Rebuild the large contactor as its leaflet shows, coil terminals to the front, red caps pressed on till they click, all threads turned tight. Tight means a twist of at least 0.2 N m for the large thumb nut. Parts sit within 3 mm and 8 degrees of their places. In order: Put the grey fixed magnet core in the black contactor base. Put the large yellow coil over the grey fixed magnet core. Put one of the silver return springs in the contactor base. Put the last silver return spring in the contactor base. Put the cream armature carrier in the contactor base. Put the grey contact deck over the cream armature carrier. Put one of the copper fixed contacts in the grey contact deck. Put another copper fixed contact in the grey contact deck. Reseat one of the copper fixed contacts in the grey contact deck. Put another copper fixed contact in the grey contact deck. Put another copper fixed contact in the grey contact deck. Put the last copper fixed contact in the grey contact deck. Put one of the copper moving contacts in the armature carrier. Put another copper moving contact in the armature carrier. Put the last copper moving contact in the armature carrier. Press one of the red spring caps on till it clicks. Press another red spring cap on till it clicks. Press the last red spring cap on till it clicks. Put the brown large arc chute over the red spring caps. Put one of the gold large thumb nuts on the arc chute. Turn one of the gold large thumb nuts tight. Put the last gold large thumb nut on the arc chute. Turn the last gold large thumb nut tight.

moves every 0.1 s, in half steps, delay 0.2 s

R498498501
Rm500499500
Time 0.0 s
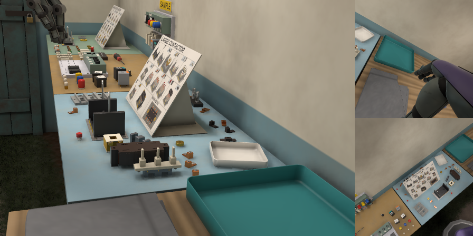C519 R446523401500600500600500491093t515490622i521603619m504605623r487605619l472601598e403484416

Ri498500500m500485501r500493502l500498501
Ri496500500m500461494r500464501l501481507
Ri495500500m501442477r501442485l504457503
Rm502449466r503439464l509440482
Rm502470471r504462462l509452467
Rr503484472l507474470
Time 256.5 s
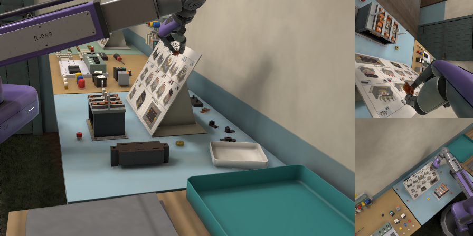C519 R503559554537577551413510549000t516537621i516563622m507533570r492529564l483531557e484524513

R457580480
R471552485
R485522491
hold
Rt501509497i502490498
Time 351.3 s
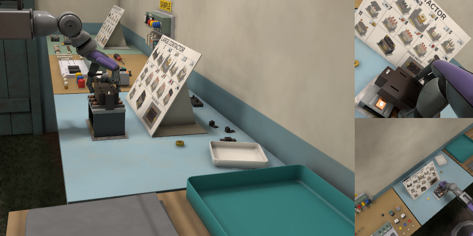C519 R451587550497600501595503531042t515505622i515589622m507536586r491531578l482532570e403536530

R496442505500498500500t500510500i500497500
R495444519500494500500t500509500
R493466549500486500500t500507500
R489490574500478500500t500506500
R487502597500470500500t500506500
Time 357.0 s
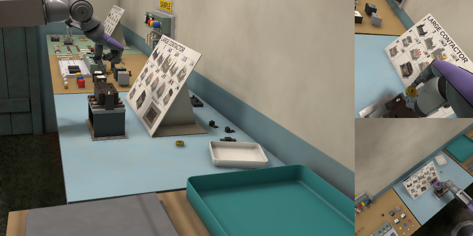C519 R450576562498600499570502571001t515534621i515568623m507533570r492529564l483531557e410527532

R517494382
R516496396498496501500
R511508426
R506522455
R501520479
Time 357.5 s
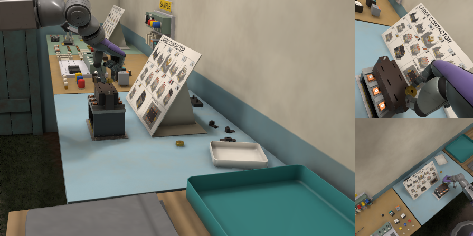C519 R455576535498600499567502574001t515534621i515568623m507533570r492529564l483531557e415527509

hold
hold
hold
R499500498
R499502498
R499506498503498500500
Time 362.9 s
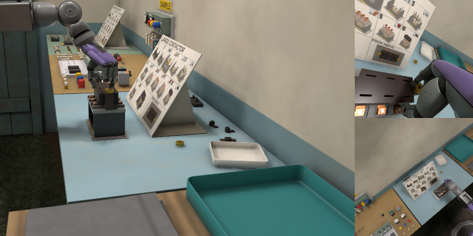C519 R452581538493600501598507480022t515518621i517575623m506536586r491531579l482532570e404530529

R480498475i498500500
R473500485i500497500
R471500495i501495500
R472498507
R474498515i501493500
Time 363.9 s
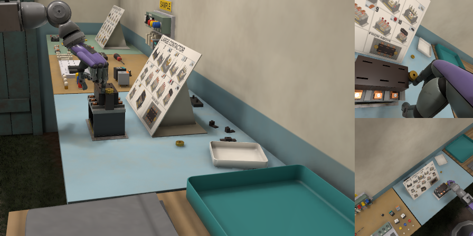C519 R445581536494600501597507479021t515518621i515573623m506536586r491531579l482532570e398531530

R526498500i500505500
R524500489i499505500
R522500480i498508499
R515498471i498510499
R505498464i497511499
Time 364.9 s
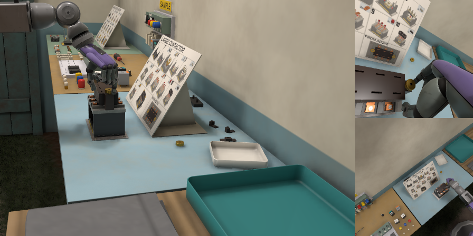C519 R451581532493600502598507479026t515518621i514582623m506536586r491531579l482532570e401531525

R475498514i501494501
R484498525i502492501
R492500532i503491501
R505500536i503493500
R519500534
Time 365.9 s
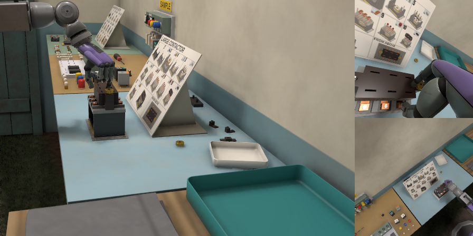C519 R450581539493600501598507479020t515518621i516570623m506536586r491531579l482532570e403531531

R505498464i497510500
R492498463i497506499
R481498472i498501500
R473498485i500498500
R471498495i501496500
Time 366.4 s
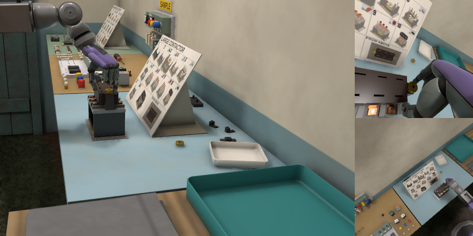C519 R452581532493600502598507479025t515518621i514581623m506536586r491531579l482532570e403531526

R471498505i501495500
R474498515i501493500
R483498524i502491501
R493498531i503490501
R507500535
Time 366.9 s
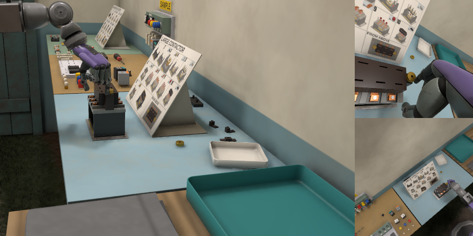C519 R446581532493600501597507479026t515518621i513583622m506536586r491531579l482532570e398531526

R519500531i502499500
R524498514i500502500
R525498503i499505500
R518498496i499506500
Ri499508500
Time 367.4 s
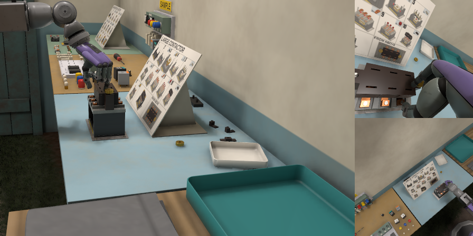C519 R448582539493600501598507479020t515518621i516571623m506536586r491531579l482532570e400531531

R502498496i498509499
Ri498510499
R499498496i498509499
R501498492i498508500
R509498485
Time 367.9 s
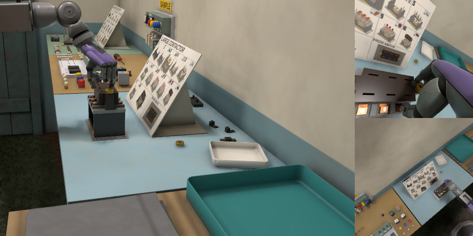C519 R451582539493600502598507480023t515518621i516576622m506536586r491531579l482532570e403531531

R514498479
R511498471i499502500
R499498470i499498500
R489498473i500495500
R480498478i501495500
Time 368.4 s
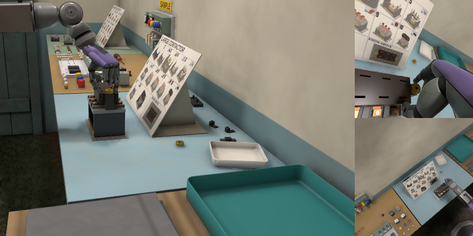C519 R453582535493600502598507479026t515518621i514583623m506536586r491531579l482532570e404531528

R473498485
R469498496i501496500
R471498508i501494501
R476498518i501493501
R485500527i502492501
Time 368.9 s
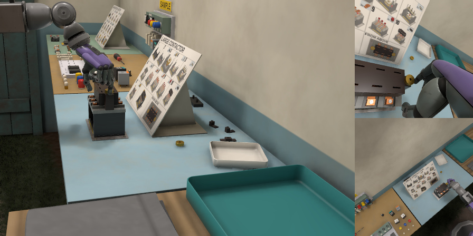C519 R448582531493600501598507479026t515518621i514581622m506536586r491531579l482532570e399531525

R496500534i503492500
R508500537
R520500525i501501500
R526498510i499504500
R527498499i499506500
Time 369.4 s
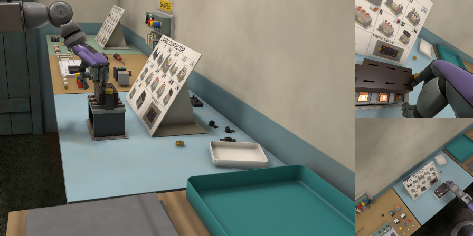C519 R446582538493600501598507479021t515518621i516572623m506536586r491531579l482532570e399531531

R526498488i499508500
R520498477i498510500
R513498467i498511500
R504498466i497511500
R497498477i497504499
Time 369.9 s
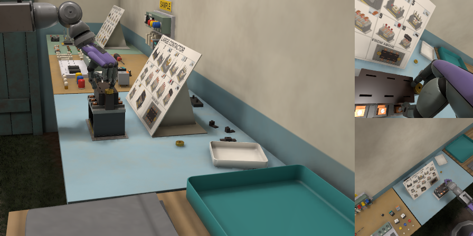C519 R452582538493600502598507480022t515518621i517575623m506536586r491531579l482532570e404531529

Ri499499500
Ri500496500
Ri501495500
hold
R496498495
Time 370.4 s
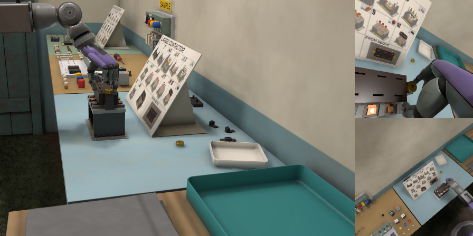C519 R453582534493600501598507479025t515518621i515580623m506536586r491531579l482532570e404531527

R491498492i500497500
R490498490i500496501
R487498490
R485498491i500493500
R484498492
R484498495i501491500
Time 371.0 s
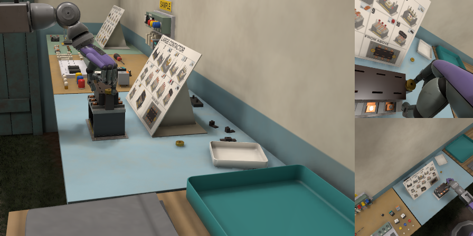C519 R451582532493600501598507479025t515518621i515581623m506536586r491531579l482532570e402531526

R484498499i501491500
R484498502i501491500
R484498505
R485498507i502491500
R487498510
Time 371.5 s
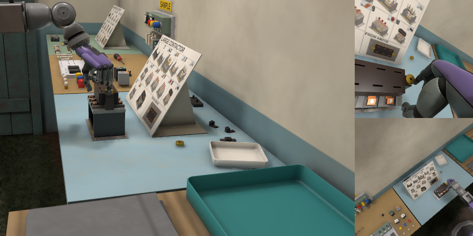C519 R448582531493600501597507479024t515518621i514579623m506536586r491531579l482532570e399531525

R490498513i502494500
R493500513
R494500512i502501500
R497498512i501504500
R499498511i499506500
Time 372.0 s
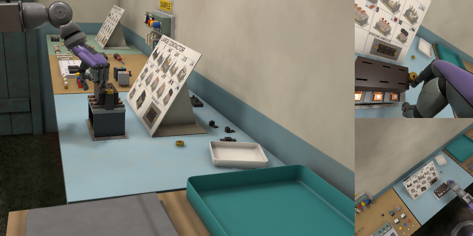C519 R446582534493600501598507479019t515518621i516569623m506536586r491531579l482532570e398531527

R500498510i499506500
R505498509i499507500
R507498509i499507500
R511498507i499508500
R511498504i499509500
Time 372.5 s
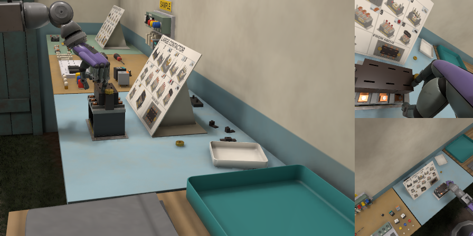C519 R446582537493600501598507479021t515518621i516572623m506536586r491531579l482532570e398531530

R512498503i499511500
R513498500i499513500
R515498496i499514500
R515498493i498515500
R515500491i497515500
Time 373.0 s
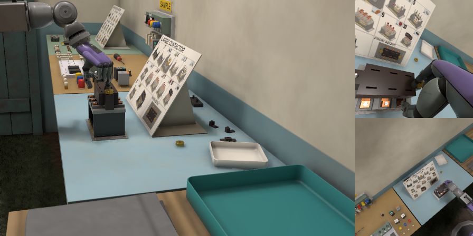C519 R448582539493600502598507479020t515519621i516571622m506536586r491531579l482532570e400531531

R513500487
R509498485i497507499
R506498485i498501500
R506498488i500493501
R503498488i501491501
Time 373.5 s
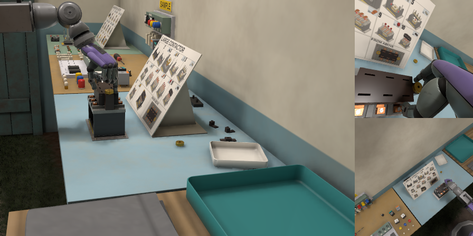C519 R452582537493600502598507479028t515518621i514587622m506536586r491531579l482532570e404531530

R500498487i501492500
R497498487i501494500
R495498484i500494500
R492498483i500494500
R489498486i500493500
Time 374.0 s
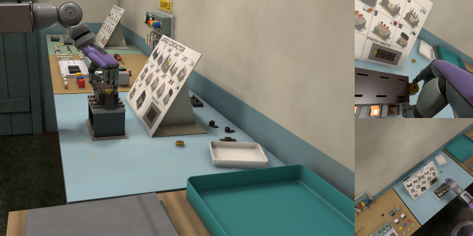C519 R453582535493600502598507479025t515518621i515581623m506536586r491531579l482532570e404531528

R489498489
R485498491i500492500
R484498492
R484498495i500491499
R483498498i501490499
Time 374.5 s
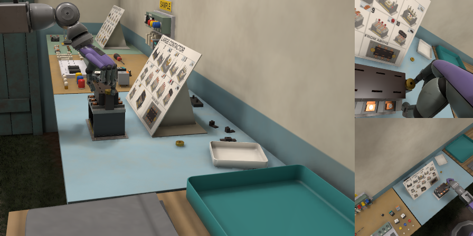C519 R451582532493600501598507479025t515518621i515581623m506536586r491531579l482532570e402531526

R483498501i501490499
R482496504i502490500
R483496508i502490500
R485498509i502490500
R489498511i503489500
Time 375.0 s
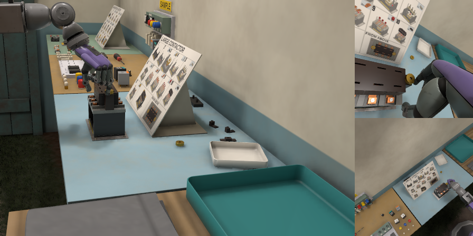C519 R448582531493600501597507479024t515518621i514579622m506536586r491531579l482532570e399531526

R491498515
R492498516
R496500518i502496500
R499500521
R499498496500500500500i501501500
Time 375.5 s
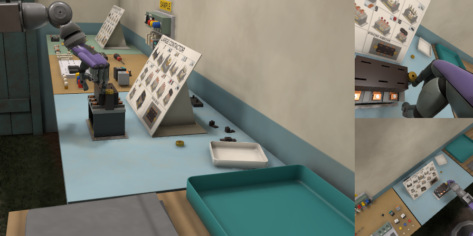C519 R446582533493600501597507478021t515518621i514573623m506536586r491531579l482532570e397531527

R496498482500500500500i499506500
Ri499508500
hold
Ri499506500
Ri499506500
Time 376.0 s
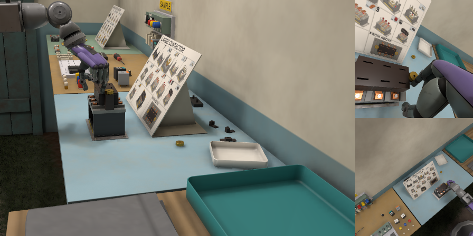C519 R445582533493600501597507479021t515518621i516573623m506536586r491531579l482532570e397531527

R498498497i499507500
R489496493500498500500i499508500
R481494489502492499500i499508500
R481494492502468499500i499506500
R486496498502442499500i500499500
R494496502502428499500i500496500
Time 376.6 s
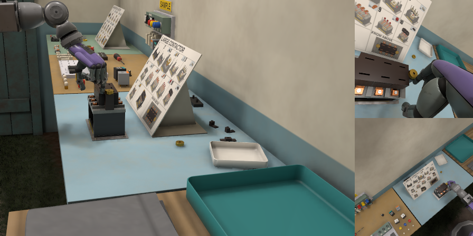C519 R443581532494600501598507483025t515518621i515580623m506536586r491531579l482532570e395531526

R502498503503424498500
R510498503503424498500
R516498501503424498500
R521498501503422498500
R528498501503422498500
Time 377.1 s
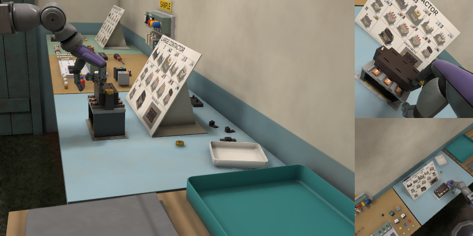C519 R444581533495600498588505548024t515518621i515578623m506536586r491531579l482532570e399531513

R533498500503422498500
R536498497503424498500t499499500i500497500
R540500496503424498500t499502500i500495500
R538498493502430499500i500495500
R525498496502454499500t500503500
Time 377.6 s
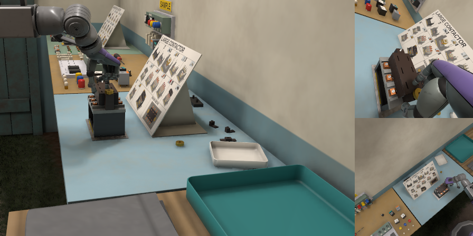C519 R452581534499600497540503592023t515518621i515575623m506536586r491531579l482532570e420531505

Rt500503500i500498500
R500498497t500503500
Rt500500501i500501500
Rt501503500i501497500r500500498l500500499
R499500498t500501500i500501500r500500499l500500501
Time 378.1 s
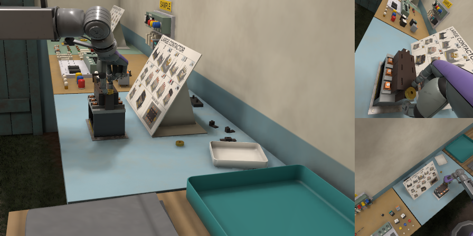C519 R456581533500600498521502598018t515522622i515572623m506536586r491531579l482532570e428531504

R500504500498500501500t500505499i500498500l501500500
R501506502t501513497i501489499m500499497r500499496l501500498
Rt500501500i499501500m500500501r500499500l500501500
Rt500501501i499502500r500500501
Rt500506499i500493499m500500501r500500501l501500501
Rt502519494i503478495m500499496r500499496l501499497
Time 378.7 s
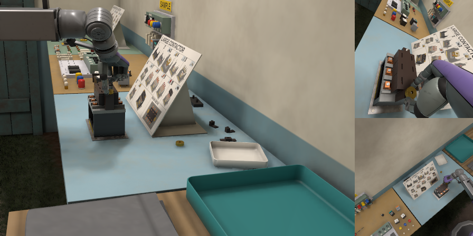C519 R456582534499600497521503598008t515529621i516567623m506535585r491531576l482532569e429532505

Rt503529487i505468489m500498496l502499496
Rt502524490i504475492m500498496r500499496
Rt503525489i504474491m500498496r500499496l502500496
Rt502522491i502478493m500498496r500499496l501499496
Rm500499496r500499496l501499496
